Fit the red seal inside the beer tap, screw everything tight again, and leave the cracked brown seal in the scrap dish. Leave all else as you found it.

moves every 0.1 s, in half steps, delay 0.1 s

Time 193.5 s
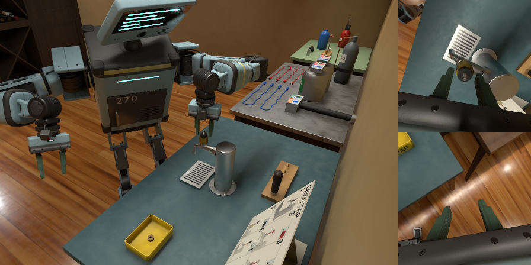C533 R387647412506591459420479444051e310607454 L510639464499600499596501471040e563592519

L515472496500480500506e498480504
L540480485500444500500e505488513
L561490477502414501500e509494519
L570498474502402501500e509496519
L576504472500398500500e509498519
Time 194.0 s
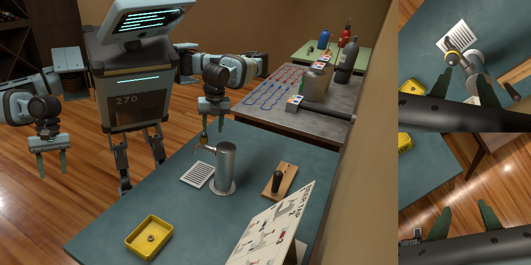C533 R387647412506591458420479444051e310607454 L521634459499600500596501528046e564588523

L574508472501398498500
L574508472501398498500
L574512472501396498500
L573516473500396500500
L573518473498398499500e501502503
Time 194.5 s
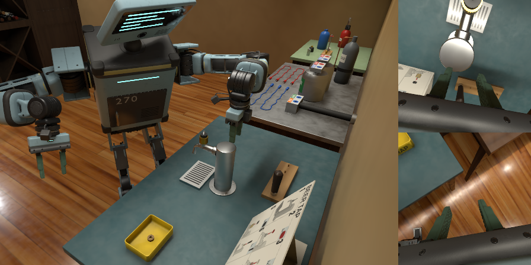C533 R387647412506591459420479444051e310607454 L540636452499600500540500592046e565589524

L574518472499398497500e497500492
L572518471501398498500e494500489
L571524473501398498500
L569522472499398497500
L569530474501398498500
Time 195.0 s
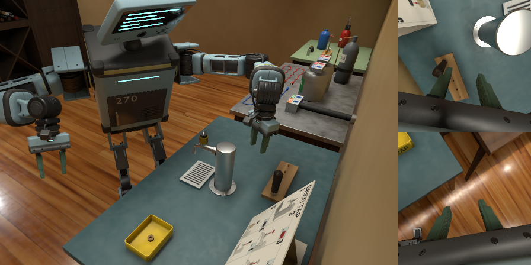C533 R387647412506591459420479444051e310606454 L560642444499600500446499584046e564590522

L566534475500398500500
L562542475499396497500
L556550477499398497500
L542550484501418498500
L524544491501450498500
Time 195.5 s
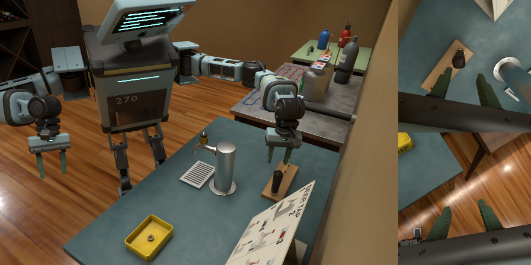C533 R387647412506591459420479444051e310606454 L577653438500600500400500503046e560596514

L511530496498478499500
L504512500498492499500
L500502500
hold
hold
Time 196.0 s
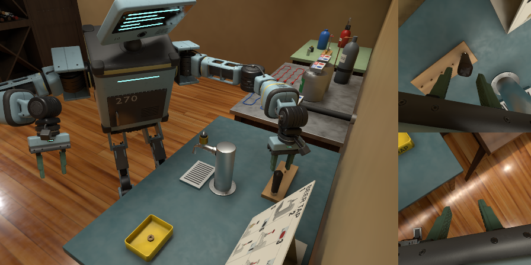C533 R387647412506591459420479444051e310606454 L580659437500600500401500486046e559599511

hold
L501510498
L502520496
L501530498
L500534500
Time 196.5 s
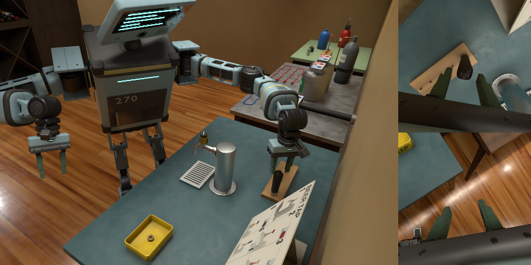C533 R387647412506591459420479444051e310606454 L580662437500600500401500486046e558600511

L500536500
L501534498
L500524500
L500514500500500500471
L500504500
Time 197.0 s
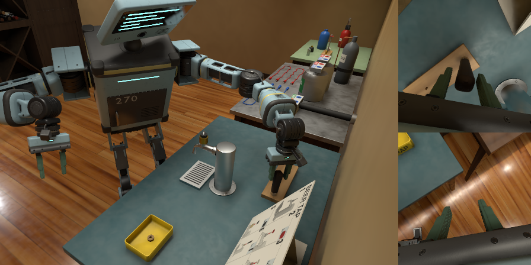C533 R387647412506591459420479444051e310606454 L580670437500600500401500486046e558604510

hold
L500500500500498500500
hold
hold
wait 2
L500480500
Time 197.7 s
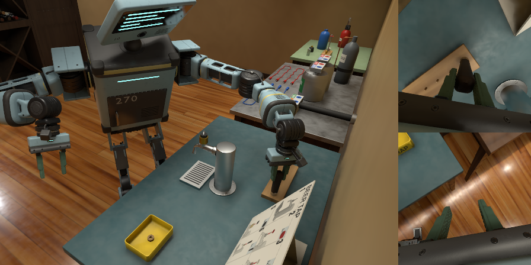C533 R387647412506591459420479444051e310606454 L580670437500600500401500486030e558605510

L499458502
L495436502500492500500
L489424506500482500500
L474410510500476500500e512450523
L460402517500472500500e514446528
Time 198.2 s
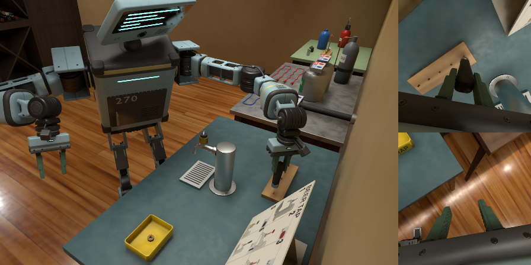C533 R387647412506591459420479444051e310606454 L579658437500600500402500479030e559599512

L446406524500472500500e514450532
L433414527501472503500
L425424530501472503500
L418430531500470500500
L412436535500470500500
